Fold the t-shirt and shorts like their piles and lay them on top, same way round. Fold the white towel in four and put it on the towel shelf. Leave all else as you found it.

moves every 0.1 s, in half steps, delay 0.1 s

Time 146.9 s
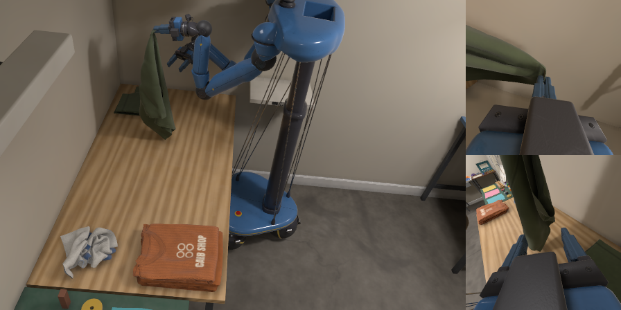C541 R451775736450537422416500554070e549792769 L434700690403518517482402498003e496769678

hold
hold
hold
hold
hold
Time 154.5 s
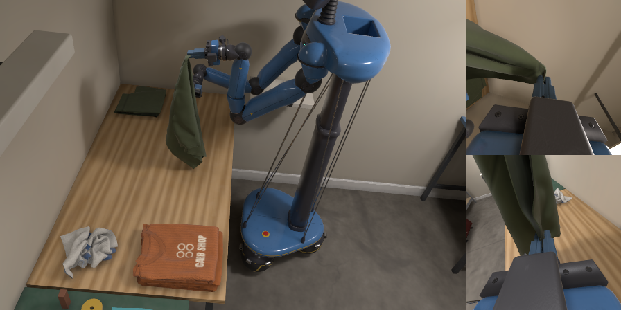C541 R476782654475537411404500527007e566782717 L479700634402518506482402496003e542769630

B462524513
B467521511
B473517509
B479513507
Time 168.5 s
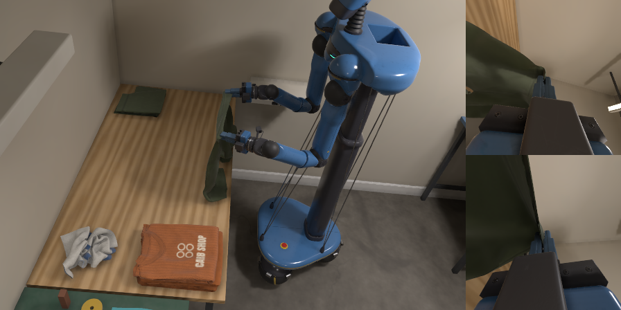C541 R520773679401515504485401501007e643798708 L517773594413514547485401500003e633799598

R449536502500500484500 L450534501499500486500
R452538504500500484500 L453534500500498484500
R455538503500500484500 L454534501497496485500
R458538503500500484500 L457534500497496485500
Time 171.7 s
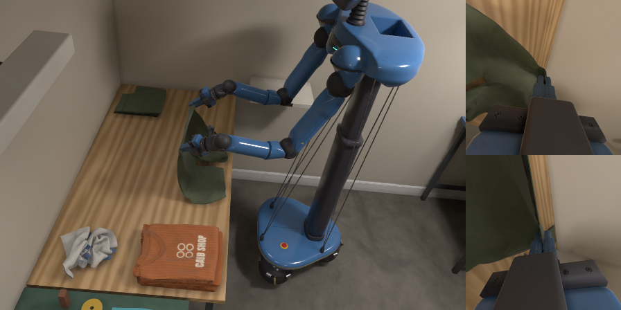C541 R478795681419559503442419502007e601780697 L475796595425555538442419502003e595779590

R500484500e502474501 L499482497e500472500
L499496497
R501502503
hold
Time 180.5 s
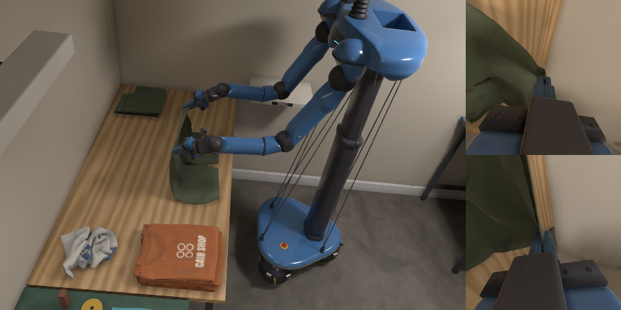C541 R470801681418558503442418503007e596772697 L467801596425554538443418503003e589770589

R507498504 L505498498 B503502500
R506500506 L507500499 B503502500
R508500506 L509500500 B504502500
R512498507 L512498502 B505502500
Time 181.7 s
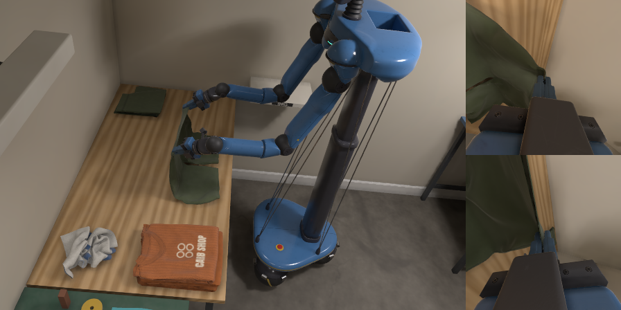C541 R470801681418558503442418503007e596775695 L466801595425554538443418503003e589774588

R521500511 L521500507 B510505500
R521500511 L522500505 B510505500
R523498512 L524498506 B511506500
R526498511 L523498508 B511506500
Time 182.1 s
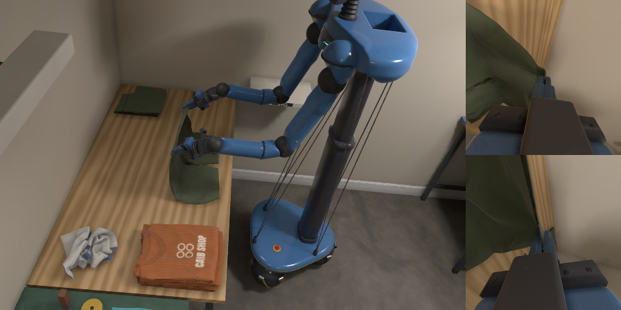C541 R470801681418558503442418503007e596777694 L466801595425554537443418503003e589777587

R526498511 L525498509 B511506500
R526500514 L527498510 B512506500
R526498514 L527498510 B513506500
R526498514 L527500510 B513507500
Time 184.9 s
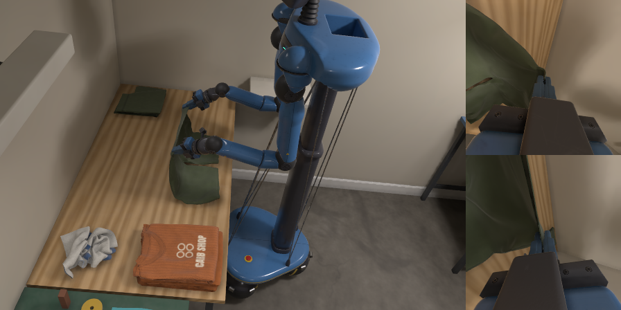C541 R470801681418558503442418503007e596781679 L466801595424554537443418503003e589782571

R529498513 L528500511 B513507500
R526498514 L528500508 B513507500
R526498514 L527498510 B513507500
R526498511 L525498509 B512506500
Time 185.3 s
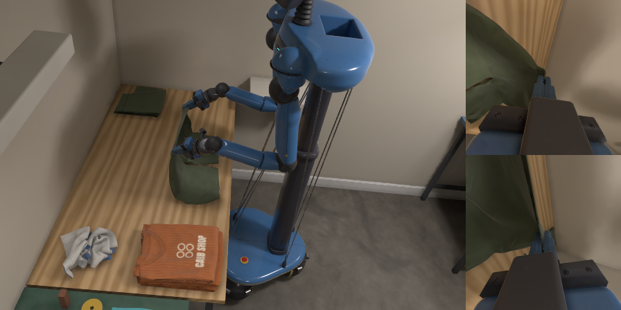C541 R470801681418558503442418503007e597780675 L466801595424554537443418503003e589781567

R526500511 L525498509 B512506500
R525498513 L525498509 B511506500
R523498512 L523500508 B511506500
R521498511 L521498507 B510505500
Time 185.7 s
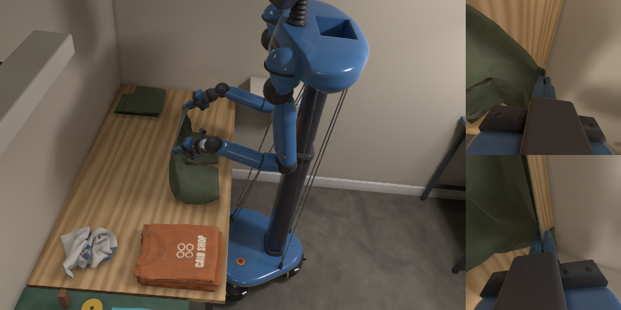C541 R470801681418558503442418503007e597778671 L466801595425554537443418503003e589779563

R521498511 L521498507 B510505500
R519498510 L521500507 B509505500
R519498510 L520498506 B509504500
R520498509 L518498505 B508504500
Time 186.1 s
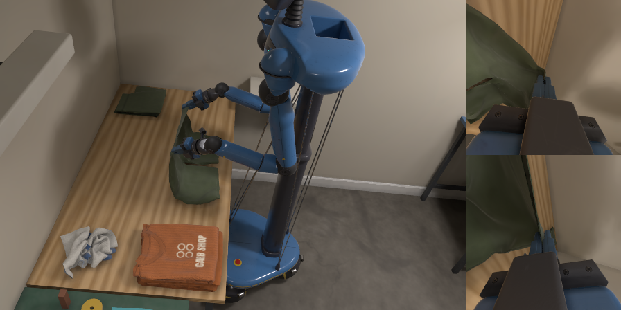C541 R469801681418558503442418503007e596777666 L466801595425554537443418503003e588778558

R518498509 L517498507 B508504500
R516498508 L516500504 B507504500
R512498507 L514500503 B506503500
R512498507 L512498502 B506503500
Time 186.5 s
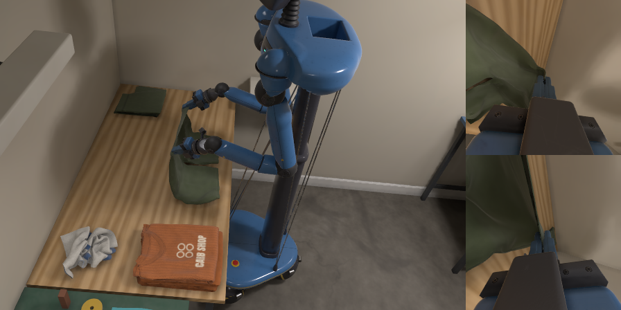C541 R470801681418558503442418503007e596776663 L466801595425554537443418503003e588777555

R512498507 L512498502 B506503500
R511498506 L511498501 B505503500
R509498505 L509498500 B504502500
R509498505 L509498500 B503501500
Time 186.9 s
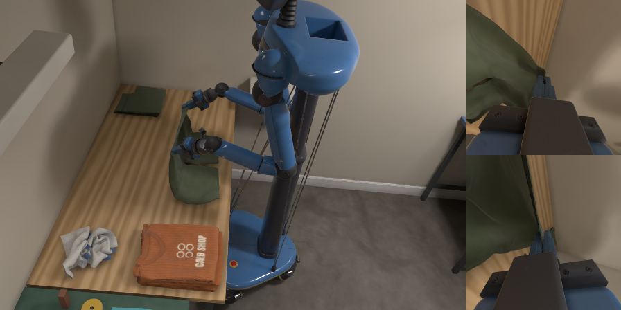C541 R469801681418558503442418503007e595775660 L465801595425554538443418503003e587776552

R507498504 L508500502 B502501500
R507498504 B502501500
L504498497
B501501500
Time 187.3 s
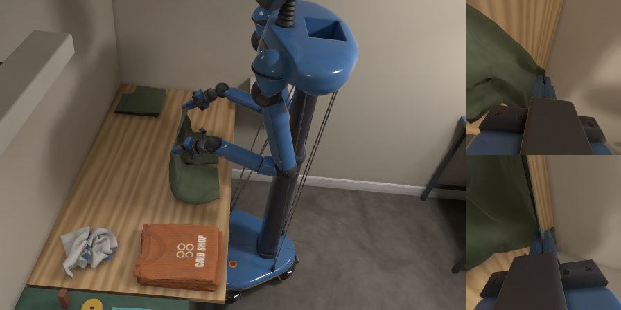C541 R470801681418558503442418503007e595774659 L466801595424554537443418503003e587776551

L501500498
hold
R502498501
hold
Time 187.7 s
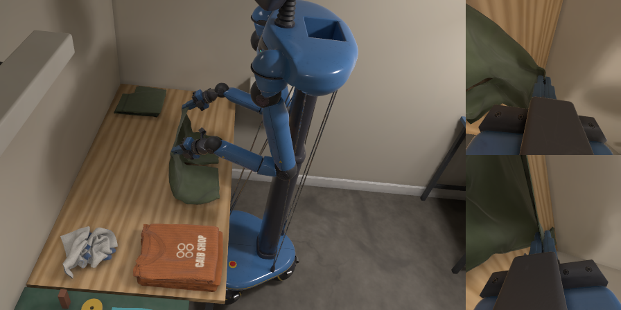C541 R469801681418558503442418503007e594774658 L465801595425554538443418503003e586776551

hold
hold
hold
R500500500 L500498500500500500500
hold
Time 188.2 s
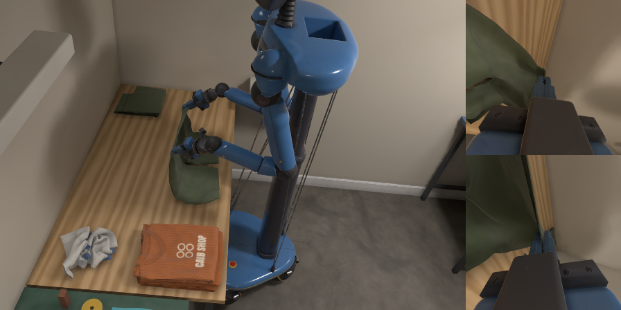C541 R469801681418558503443418503007e595774658 L466801595424554537443418503003e587776551

R498500499 L498500499
R481514501500500496500 L482516500497498496500
R460532503500500491500 L462534500496496491500
R450540505499500488500 L450542501497496489500
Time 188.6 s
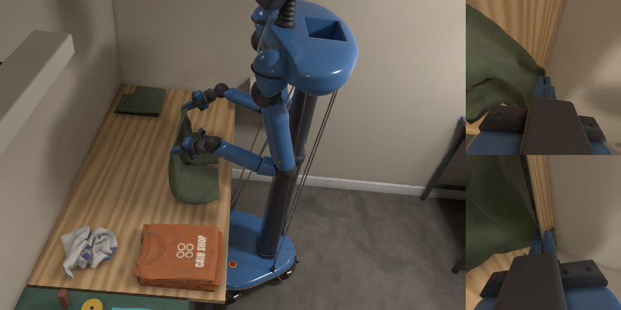C541 R468803681419559503441419503007e592775659 L464802595425555537442419503003e584777551

R448542504499500488500 L450544501498496487500
R451542503499500488500 L453544500496496486500
R455542503499500488500 L455542499495496488500
R458540503499500488500 L459540501495496488500
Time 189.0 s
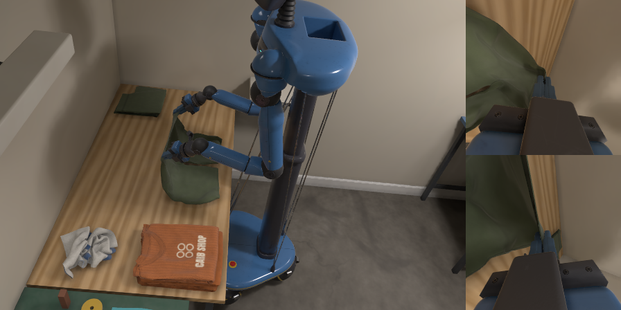C541 R455814682425566503434425503007e576781664 L452813596430563534434425503003e569781556

R458540503499500488500 L459540501497494489500
R458540503500500487500 L457542500497494489500
R458540503500500487500 L458542498496496486500
R458542503501498489500 L460542499495498488500
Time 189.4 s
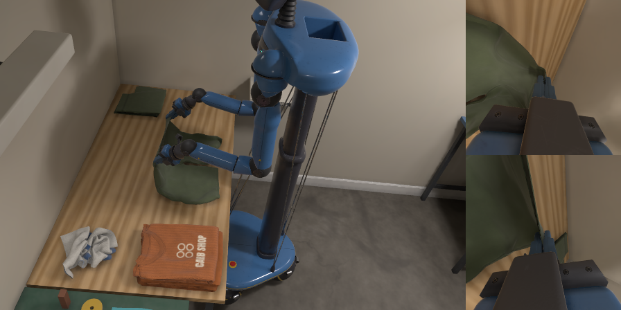C541 R447822682431572503428431504007e566782667 L443822596434569530429430503003e559782559

R458544503500500491500 L459544501496498491500
R460542503500500491500 L460544499497496489500
R461542502500500491500 L460542499498496490500
R462542503498500490500 L462542500498498492500
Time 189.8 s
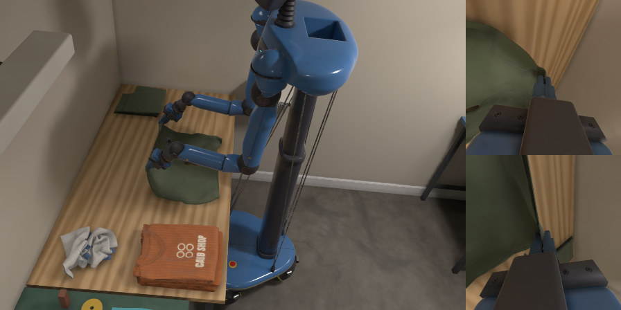C541 R437832682436577503423436503007e553782669 L434831597440575527423437503003e547782562

R462542503498500490500 L462542498496498491500
R462542503500500491500 L462542498496498491500
R465540502500500491500 L464542499498498492500
R467538503500500491500 L469540499498498492500
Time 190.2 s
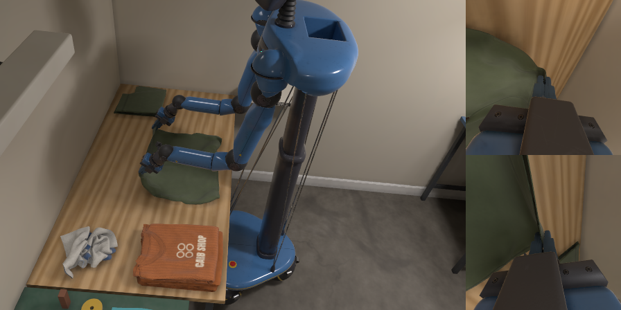C541 R428841683442582503419442503007e541781670 L425841597444579525419442504003e534780565

R470538502500500491500 L471538498496498491500
R474536502499500493500 L473538499495498493500
R476536503 L476536499496498495500
R478534504499500497500 L478534499497498496500
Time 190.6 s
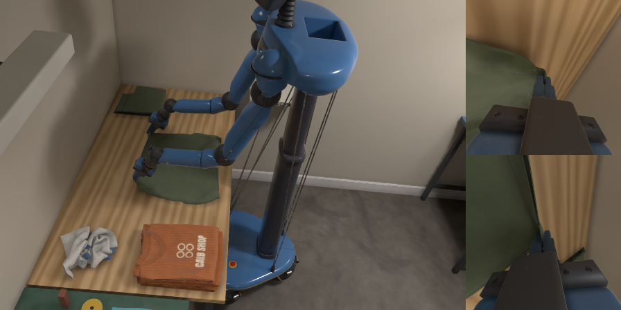C541 R420851683448585502415448504007e526776672 L417851598449583523415447504003e519775568

R478532502499500497500 L478534499497498496500
R481532501499500497500 L480532499496498498500
R483530502 L483530498496498498500
R490518502501500498500 L490518497
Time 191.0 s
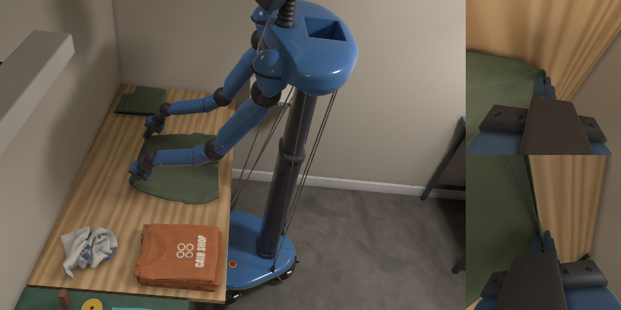C541 R416858683449586502414449504007e518773673 L413857598451584521414449504003e511771570

L496506498498498499500
hold
hold
hold
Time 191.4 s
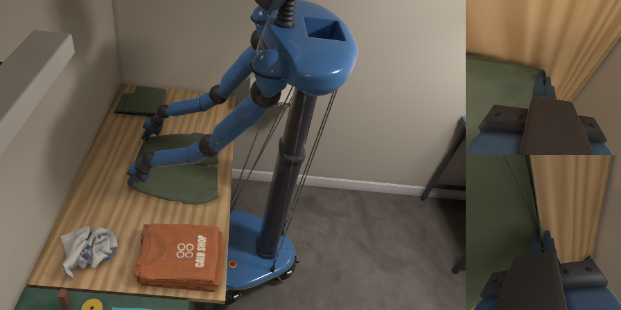C541 R415860683450587502414450504007e514771673 L411860598451585520414450503003e507769571

hold
L501500498
hold
Re504508500 Le505510498
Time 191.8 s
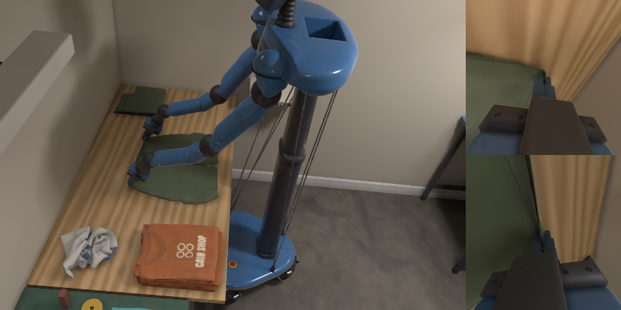C541 R415860683450587502414450504007e514771673 L411860598451585520414450503003e507769571

R502498501e509516500 Le511518497
Re512522499 Le514524496
Re513526500 L501498498e515528497
R501498503e514532499 Le516534495
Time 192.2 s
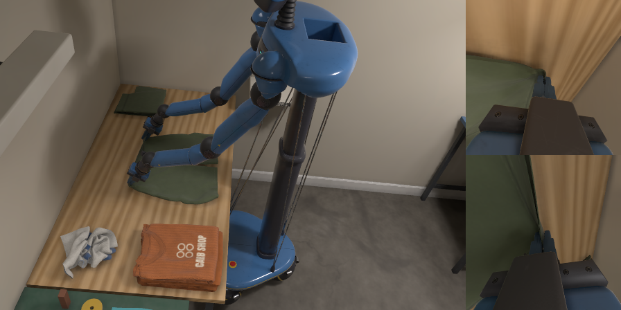C541 R415860683450587502414450504007e515774673 L411860598451585520414450503003e509772571

Re516536500 Le518538496
Re514538499 Le518540496
Re514540499 Le516542495
Re514542499 Le516544495
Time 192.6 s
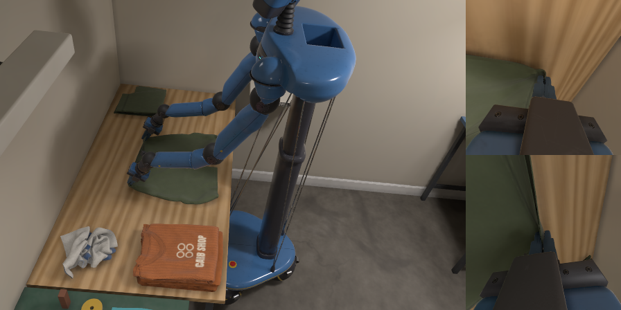C541 R415860683450587502414450503007e519781673 L411860598451585520414450503003e512780570

Re512544499 Le515546497
Re512544499 Le514546496
Re509544500 Le511546497
Re507544499 Le511544497
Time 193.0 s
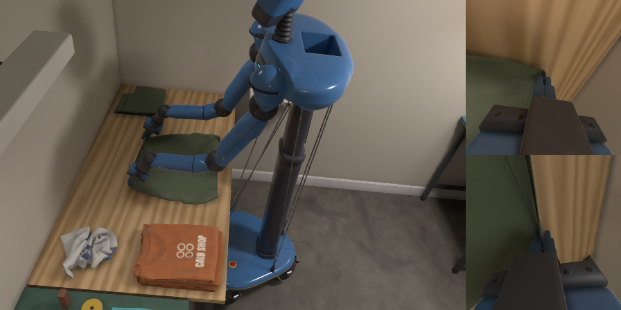C541 R415860683450586502414450504007e522793672 L411860598451585520414450503003e516792569

Re507542499 Le508544498
Re504542500 Le505542498
Re503540499 Le505542498
Re502540501 Le504540497
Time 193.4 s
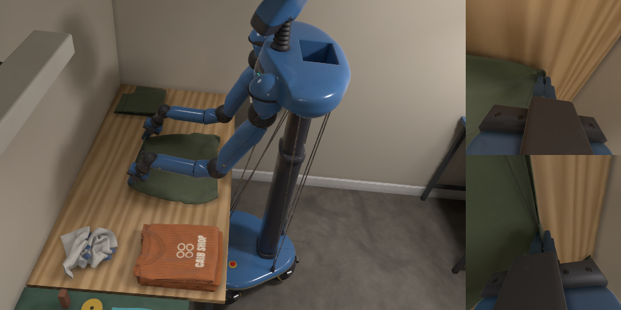C541 R415860683450586502414450504007e523803672 L411860598451585520414450503003e517802569

Re502540501 Le503540499
Re500540500 Le503540499
Re499538502 Le500540500
Re497538501 Le500538500
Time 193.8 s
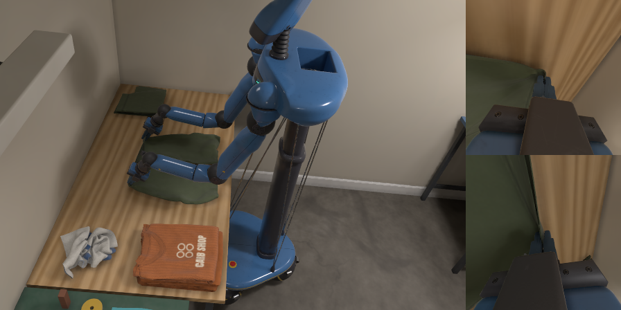C541 R415860683450586502414450504007e524809672 L411860598451585520414450503003e518808568

Re497538501 Le498538499
Re495538502 Le497538501
Re495538502 Le496538500
Re495532502 Le496532500
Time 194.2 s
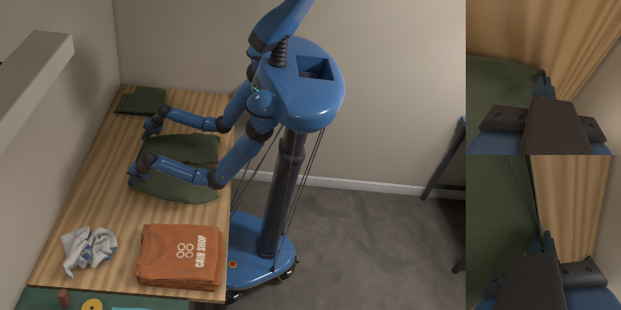C541 R415860683450586502414450504007e523820672 L411860598451585520414450503003e517819569

Re495522502 L502500496e497524501
R499500502e495516502 Le497516501
Re497512501 L501500498
hold
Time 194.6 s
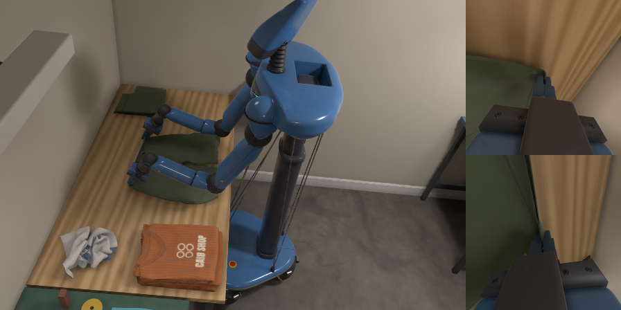C541 R414860683450586502414450504007e522823672 L411860598451585520414450503003e517823569

Re499506502 Le498506499
hold
hold
hold
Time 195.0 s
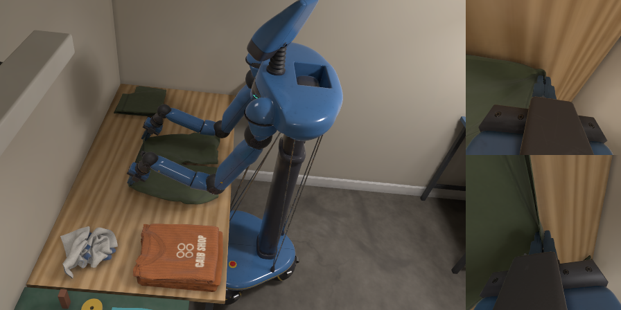C541 R414860683450587502414450503007e522825672 L411860598451585520414450503003e516824569

hold
R501504503500500496504 L501506498498500495508
R501506503500500491515 L499510497498500490519
R501506503498500490500 L497510496498500490500
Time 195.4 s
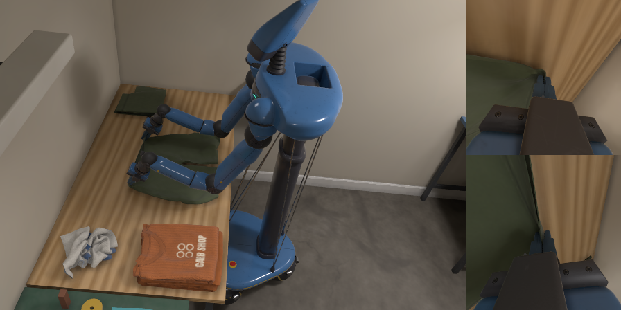C541 R414860683452588502412452503007e521824673 L411860598454586519412452504003e516824569

R497506501498500490513 L497508496499500493517
R493506501499500493500 L493506501499500493500
R487504500499500493500 L486504501499500493500
R477502501499500493500 L479502500499500493500
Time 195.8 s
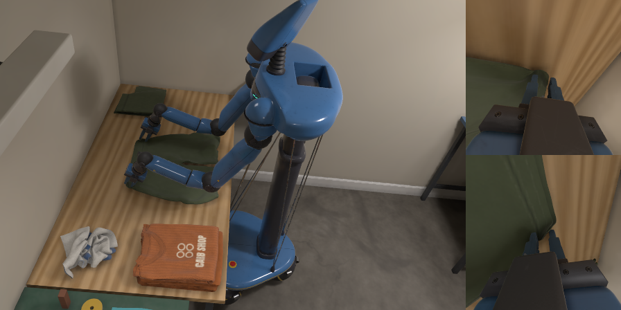C541 R413862684458591502409458504024e517822673 L409862597459589519409458504024e512822569

R470502500499500493504 L472502501499500493504
R470504500501500494500 L468502501499500493500
R470502500501500494500 L469502499501500494500
R477500501499500493500 L478500499501500494500
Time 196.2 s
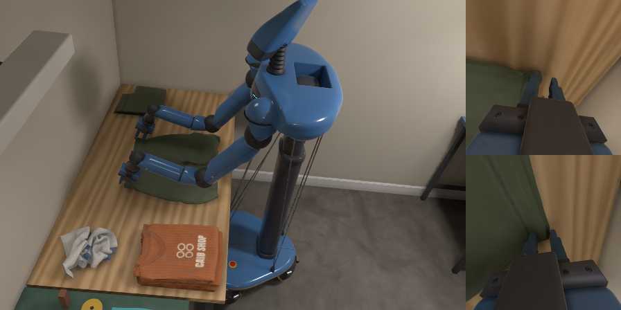C541 R406863684464593502407464504028e507816674 L402863598465592519407463504028e501815571

R486498501498500495506 L487498500498500495506
R493492501 L495494502497498496500
R498486499500500500503 L499486502496498498504
R502476501 L502476501496498500500
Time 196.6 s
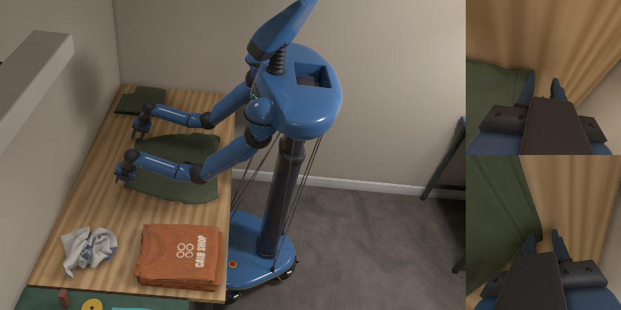C541 R404862684466594501406466504037e503814674 L400862598468593517406466504038e498812571

R504466500500500500504 L503468499495498502503
R504458500 L504460500495498502500
R505452498500500500504 L507452499494498499504
R509446500 L509446500494498499500
